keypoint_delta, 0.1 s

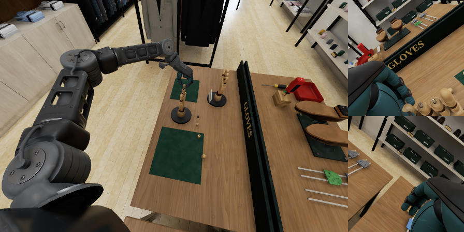R 484 400 -280, 0 100 1, 100 0 -6, 56, tips 15 11 124, 24 82 125, 6 82 125, -10 41 66. L 60 520 565, 2 100 -1, -98 2 21, 9, tips 15 -34 124, 24 -58 125, 7 -58 125, -10 -42 56. Base. Head 53 56. Camera 1523, 0 83 56, 100 0 0

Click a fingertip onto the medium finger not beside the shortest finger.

R500500500495499500504499499t500500500r500500500 L499504500509500497491500501t502478492i498511496m499511495r500499500
